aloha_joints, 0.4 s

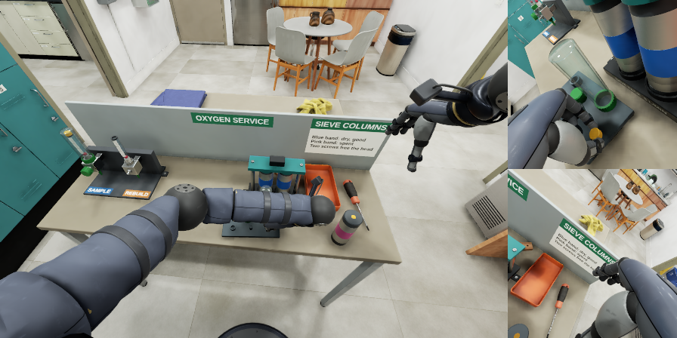R joints 65 63 -41 121 -115 94 -134, 504 -290 1202, 0 0 -100, 100 0 0, 96, tips 15 -12 123, 21 106 124, 4 106 125, -13 107 122, -28 104 102. L joints 60 -6 -96 72 42 -111 157, 471 -39 879, 10 -3 -99, -27 -96 0, 3, tips 15 -34 124, 15 -62 126, 7 -43 70, -10 -40 62, -21 -40 56. Torso joints 805. Base. Camera 129 6 1515, 67 5 -74, 8 -100 0
[1.046, -0.113, -1.676, 1.250, 0.733, -1.938, 2.736, 0.03, 0.015, -0.034, 0.124, 0.015, -0.062, 0.126, 0.007, -0.043, 0.070, -0.010, -0.040, 0.062, -0.021, -0.040, 0.056, 1.138, 1.102, -0.722, 2.109, -2.012, 1.633, -2.345, 1.00, 0.015, -0.012, 0.123, 0.021, 0.106, 0.124, 0.004, 0.106, 0.125, -0.013, 0.107, 0.122, -0.028, 0.104, 0.102, 0.805, 0.000, 0.000, 0.000]

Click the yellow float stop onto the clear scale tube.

[1.053, -0.106, -1.670, 1.268, 0.736, -1.949, 2.734, 0.00, 0.016, -0.048, 0.120, 0.017, -0.048, 0.121, 0.007, -0.043, 0.065, -0.010, -0.041, 0.058, -0.021, -0.040, 0.053, 1.138, 1.102, -0.722, 2.109, -2.012, 1.633, -2.345, 1.00, 0.015, -0.012, 0.123, 0.021, 0.106, 0.124, 0.004, 0.106, 0.125, -0.013, 0.107, 0.122, -0.028, 0.104, 0.102, 0.805, 0.000, 0.000, 0.000]
